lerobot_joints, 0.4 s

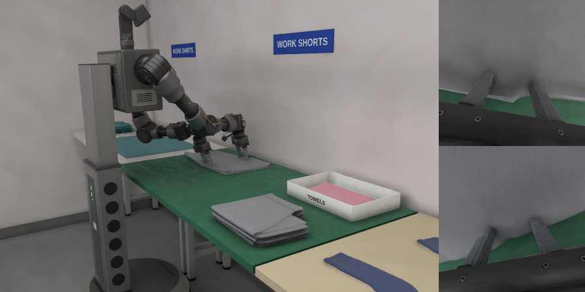R joints 39 -6 -22 54 -23 -81 -129, 644 -76 22, 20 -2 -98, 10 100 0, 60. L joints 20 -3 -64 92 20 -94 38, 428 -55 22, 30 -3 -95, -9 -100 0, 60. Torso joints 837. Base. Camera -642 -1864 566, 52 83 -21, 84 -54 -3
{"right_j1.pos": 38.8, "right_j2.pos": -6.3, "right_j3.pos": -21.8, "right_j4.pos": 54.0, "right_j5.pos": -23.3, "right_j6.pos": -81.0, "right_j7.pos": -129.3, "right_grip.pos": 55, "left_j1.pos": 19.9, "left_j2.pos": -2.8, "left_j3.pos": -63.6, "left_j4.pos": 91.8, "left_j5.pos": 20.3, "left_j6.pos": -94.1, "left_j7.pos": 38.3, "left_grip.pos": 54, "t1.pos": 837.4, "forward.pos": 0.0, "left.pos": 0.0, "turn_left.pos": 0.0}

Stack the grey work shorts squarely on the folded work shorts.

{"right_j1.pos": 39.1, "right_j2.pos": -6.3, "right_j3.pos": -22.5, "right_j4.pos": 52.5, "right_j5.pos": -22.9, "right_j6.pos": -79.6, "right_j7.pos": -129.3, "right_grip.pos": 55, "left_j1.pos": 19.8, "left_j2.pos": -3.0, "left_j3.pos": -63.3, "left_j4.pos": 91.2, "left_j5.pos": 20.2, "left_j6.pos": -93.7, "left_j7.pos": 38.1, "left_grip.pos": 54, "t1.pos": 837.3, "forward.pos": 0.1, "left.pos": 0.0, "turn_left.pos": 0.0}
